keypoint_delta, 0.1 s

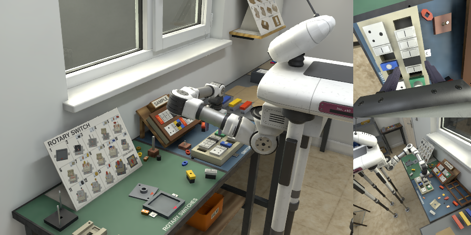R 210 868 1730, 0 100 0, -84 0 55, 63. Base. Camera 971, 1 42 91, 100 -3 0

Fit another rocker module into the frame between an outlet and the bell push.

R500500500 B499498500
